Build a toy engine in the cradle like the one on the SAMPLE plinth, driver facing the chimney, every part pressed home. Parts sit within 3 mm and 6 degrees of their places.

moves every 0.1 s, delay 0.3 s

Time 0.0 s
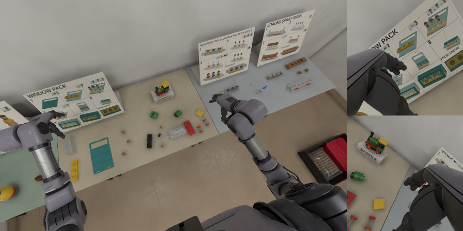C569 R557658320500600500463500593096t515488623i526605624m505606625r484606622l460602603e606642233 L362658298500600500537500407096t515512623i526395624m505394625r484394622l460398603e413635211

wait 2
Rr501490501l500498501
Rr504458494l505476507
Rr505437467l511447495
Rr503450447l512440467
Rr501479458l507463454
Rr500497480l501490466
Rr500499493l499502485
Rr500500495l500501494
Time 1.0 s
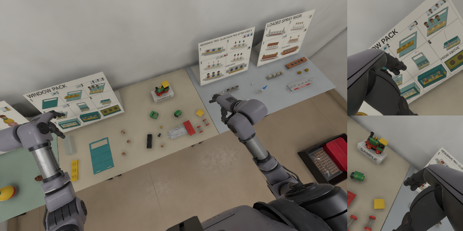C569 R557658320500600500463500593096t515488623i526605624m505606625r489542590l472547597e606642233 L362658298500600500537500407096t515512623i526395624m505394625r484394622l460398603e413635211

B499499503
B496498511
B492496523
B488494535
B484492545
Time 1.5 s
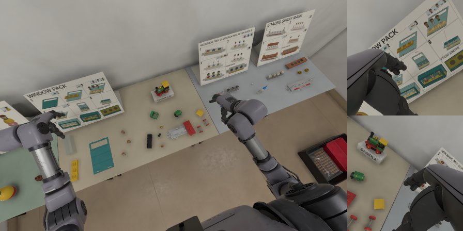C569 R557658320500600500463500593096t515488623i526605624m505606625r489540567l473538560e606642233 L362658297500600500537500407096t515512623i526395624m505394625r484394622l460398603e413635211

B481489554
B479487562
B477486569
B476486573
B475485576
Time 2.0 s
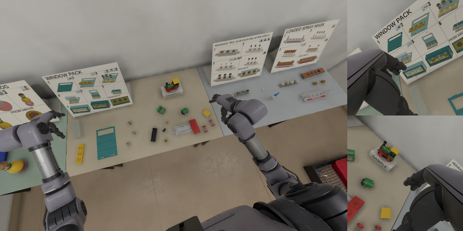C569 R554659320500600500462500593096t515488623i526605624m505606625r489540566l473538560e603642234 L360658296500600500538500407096t515512623i526395624m505394625r484394622l460398603e411635210

B473484579
B473485579
B474485576
B477486571
B478487566
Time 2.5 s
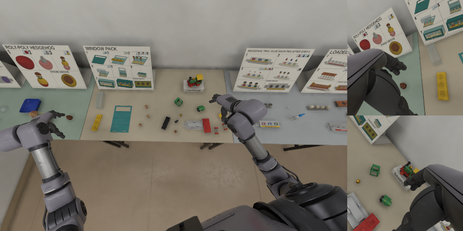C569 R554659319500600500462500593096t515488623i526605624m505606625r489540566l473538560e603643233 L359659295500600500538500407096t515512623i526395624m505394625r484394622l460398603e411635208

B480489560
B483491549
B486492540
B490494529
B494497518
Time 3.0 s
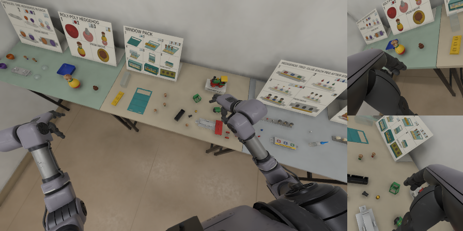C568 R557657320500600500462500593096t515488623i526605624m505606625r489540566l473538560e606641234 L363657295500600500538500408096t515512623i526395624m505394625r484394622l460398603e414633209

hold
hold
hold
hold
hold
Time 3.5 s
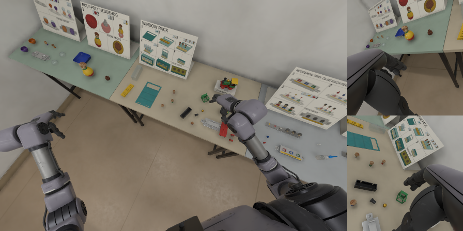C569 R557657318500600500463500593096t515488623i526605624m505606625r489540566l473538560e606641232 L362657296500600500537500407096t515512623i526395624m505394625r484394622l460398603e413634210

hold
R499501501
R491508506500497500500t500503501i500497501m500496500
R480515512500493500500t500507501i499493501m500493500
R469518517500490500500t500510501i499490501m500490500
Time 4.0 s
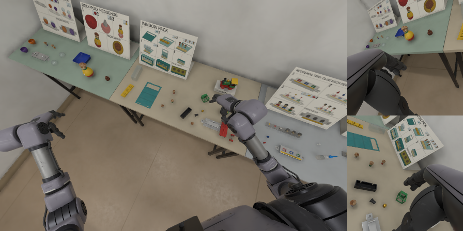C569 R557657318500600500463500593096t515488623i526605624m505606625r489540566l473538560e606641232 L363657296500600500537500407096t515512623i526395624m505394625r484394622l460398603e413634210

R463519521500487500500t500511500i499490500m500490500
R462521523500486500500t500510500i499491500m500489500
R465522521501488500500t500510500i499490500m500489500
R467527519501489500500t500511500i499490500m500489500
R469532518500489500500t500511500i499490500m500489500
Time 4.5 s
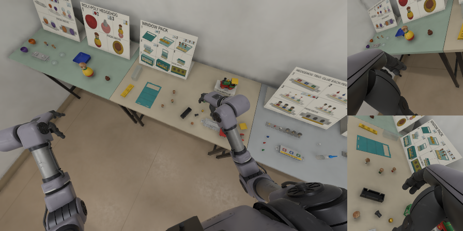C569 R543666327500600499448500585078t515500624i525593626m505594625r489540566l473537560e583649236 L362657297500600500537500407096t515512623i526395624m505394625r484394622l460398603e413634210

R474536516500491500500t500505500i500499500m500498500l500500499
R479539513501493500500t501518498i500493499m500492498r500500497l500500498
R483543509501494500500t499500500i500497500m500498500r500500499l500500499
R488544507501496500500t500501500i500498500l500500501
R494541505501498501500t500494501i500501500m500501501r500500502l500500501
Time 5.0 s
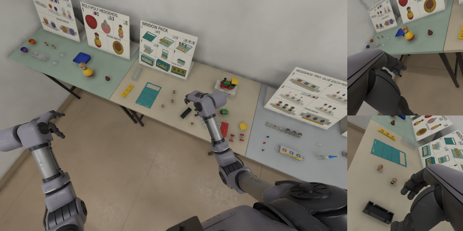C569 R527683337500600499432501573052t515514624i524581626m505581625r489540566l473538559e563650243 L363657297500600500537500407096t515512623i526395624m505394625r484394622l460398603e413634210

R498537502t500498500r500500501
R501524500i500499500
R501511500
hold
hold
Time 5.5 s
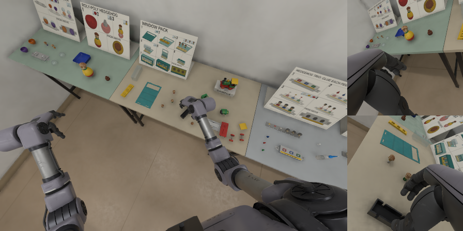C569 R522704339500600500427500569047t515516624i523578625m505578625r489540566l473538559e558649246 L363657296500600500537500407096t515512623i526395624m505394625r484394622l460398603e413634210

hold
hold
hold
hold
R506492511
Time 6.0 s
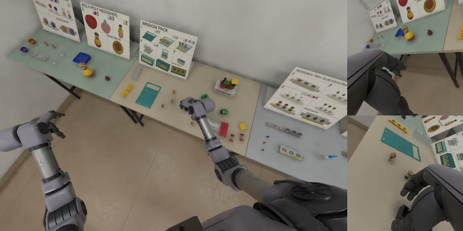C569 R522706339500600500428500569047t515516624i523577625m505578625r489540566l473538559e558650246 L362657296500600500537500407096t515512623i526395624m505394625r484394622l460398603e413634210

R513485523500501500500
R519491532500502499500
R519505531500503499500
R511509519500502500500
R504507507
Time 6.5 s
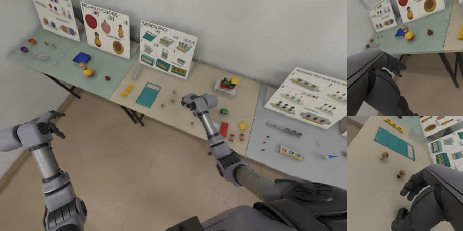C569 R525702346500600500428500570047t515516624i523577625m505578625r489540566l473538559e560649250 L363657297500600500537500407096t515512623i526395624m505394625r484394622l460398603e413634210

hold
hold
hold
hold
R505496509
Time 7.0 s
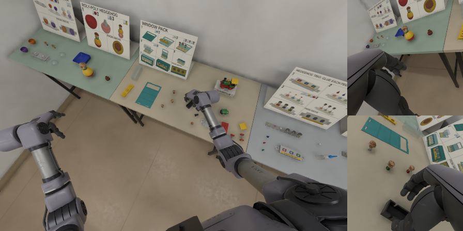C569 R530705353500600500430500571047t515516624i523577625m505578625r489540566l473538559e562646259 L363657296500600500537500407096t515512623i526395624m505394625r484394622l460398603e413634210

R510494518
R508497516
R503504506
hold
hold
R501500500
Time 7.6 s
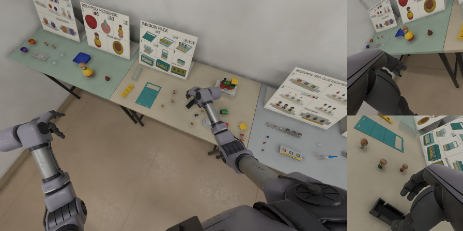C569 R532704358500600500430500571047t515516624i523577625m505578625r489540566l473538559e563644263 L363657297500600500537500407096t515512623i526395624m505394625r484394622l460398603e413634210

hold
hold
hold
R500508500t500503500i500496500m500496500
R500516500500499501500t500505500i500495500m500495500
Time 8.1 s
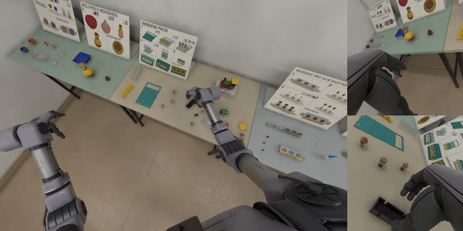C569 R533705358500600500430500571047t515516624i523577625m505578625r489540566l473538559e563644264 L362657296500600500537500407096t515512623i526395624m505394625r484394622l460398603e413634210

R500518500i499495500m500495500
R500515501500500500500t500504500i499495500m500495500
R500512500t500504500i499495500m500495500
R500509500i499494500m500495500
Rt500504500i499494500m500495500
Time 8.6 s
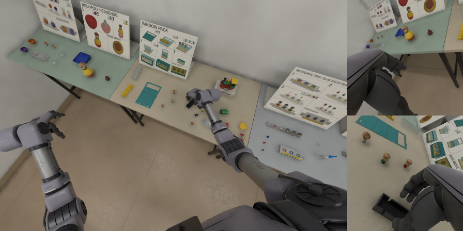C569 R533710358499600500429500571038t515520624i523573625m505573625r489540566l473538559e563643265 L362657296500600500537500407096t515512623i526395624m505394625r484394622l460398603e413634210

R500502500t500504500i499494500m500495500
Rt500499500i500499500m500495500
Rt500506499i500496499m500497499
Rt502520495i499490497m500492497r500500498l500500498
Rt503533489i499484495m500487494r500500497
